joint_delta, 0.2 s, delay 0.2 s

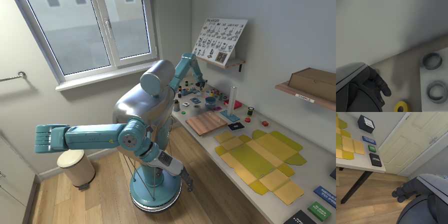R joints 59 132 -19 131 119 -56 23, 382 -385 1042, 0 0 -100, 100 0 0, 96, tips 15 -12 123, 21 106 124, 4 106 125. L joints -5 122 -69 81 155 -2 30, 230 808 783, -1 1 -100, -11 -99 -1, 20, tips 17 -22 107, 17 -71 107, 6 -43 74. Torso joints 155. Base. Camera 524 -662 1541, -36 74 -57, 92 38 -9

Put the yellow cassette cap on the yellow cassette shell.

L483501506501508503510501t500500500i500500500m499500500 B500500500
